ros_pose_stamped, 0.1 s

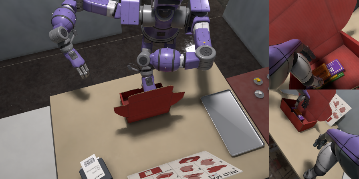R 413 -430 973, 0 0 -100, 69 72 0, 75, tips 15 2 124, 21 91 125, 4 91 125, -13 93 122. L 512 -64 896, 3 1 -100, -93 -36 -3, 60, tips 15 -9 124, 21 -84 126, 4 -84 125, -12 -85 122. Base. Camera 1065 -63 1889, -51 -6 -86, -9 100 -2
right_pose: {position: {x: 0.4127, y: -0.4295, z: 0.9731}, orientation: {x: -0.374, y: -0.927, z: 0.000, w: 0.001}}
right_gripper: {position: 0.0749}
right_thumb: {thumb_x: 0.0148, thumb_y: 0.0015, thumb_z: 0.1243}
right_index: {index_x: 0.0208, index_y: 0.0914, index_z: 0.1251}
right_middle: {middle_x: 0.0043, middle_y: 0.0914, middle_z: 0.1250}
right_ring: {ring_x: -0.0127, ring_y: 0.0925, ring_z: 0.1216}
left_pose: {position: {x: 0.5120, y: -0.0638, z: 0.8960}, orientation: {x: -0.826, y: 0.564, z: -0.011, w: 0.013}}
left_gripper: {position: 0.0602}
left_thumb: {thumb_x: 0.0150, thumb_y: -0.0091, thumb_z: 0.1244}
left_index: {index_x: 0.0208, index_y: -0.0845, index_z: 0.1259}
left_middle: {middle_x: 0.0043, middle_y: -0.0841, middle_z: 0.1252}
left_ring: {ring_x: -0.0122, ring_y: -0.0847, ring_z: 0.1216}
base: {forward: 0.0000, left: 0.0000, turn_left: 0.000}

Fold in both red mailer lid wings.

right_thumb: {thumb_x: 0.0151, thumb_y: 0.0019, thumb_z: 0.1239}
right_index: {index_x: 0.0208, index_y: 0.0913, index_z: 0.1251}
right_middle: {middle_x: 0.0043, middle_y: 0.0908, middle_z: 0.1248}
right_ring: {ring_x: -0.0126, ring_y: 0.0918, ring_z: 0.1215}
left_pose: {position: {x: 0.5069, y: -0.0668, z: 0.9330}, orientation: {x: -0.825, y: 0.564, z: -0.010, w: 0.013}}
left_gripper: {position: 0.0606}
left_thumb: {thumb_x: 0.0149, thumb_y: -0.0093, thumb_z: 0.1244}
left_index: {index_x: 0.0208, index_y: -0.0847, index_z: 0.1259}
left_middle: {middle_x: 0.0044, middle_y: -0.0843, middle_z: 0.1252}
left_ring: {ring_x: -0.0122, ring_y: -0.0849, ring_z: 0.1217}
